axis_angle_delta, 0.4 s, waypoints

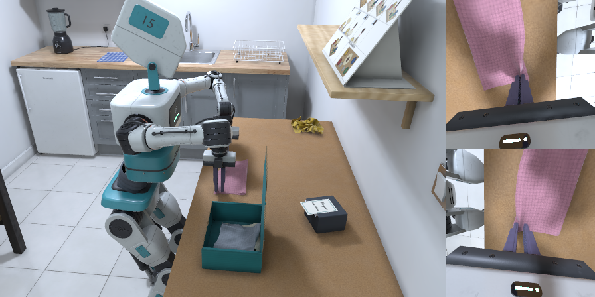R 323 -44 820, 0 -1 -100, 100 0 0, 14. L 324 203 821, 0 0 -100, -100 0 0, 2. Base. Camera 456 -1297 1673, -8 88 -47, 100 10 0

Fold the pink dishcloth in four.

right position: -1.1 0.0 0.0; rotation: 0.25 -0.62 -0.74 0.1; gripper: 2.4
left position: -1.1 0.0 -0.1; rotation: 0.05 0.03 -1.00 0.4; gripper: 2.9
base: 0.0 0.0 0.0
